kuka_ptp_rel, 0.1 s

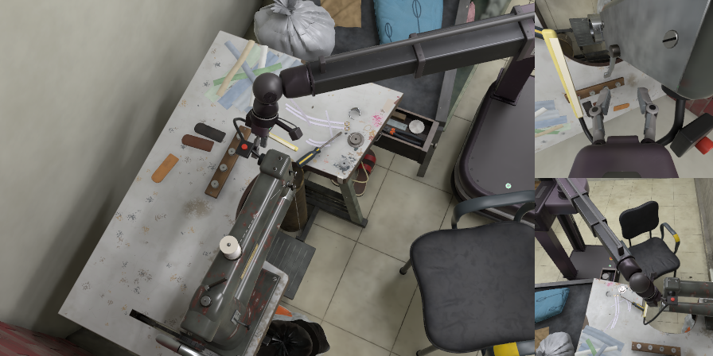R joints 53 224 224 22 -74 34, 691 -745 1006, 45 0 -90, 90 -1 45, 38. Torso joints 681. Camera 1196 -336 2449, -28 -23 -93, -43 90 -9

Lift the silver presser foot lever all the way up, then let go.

SET_torso({t1 -5.6})
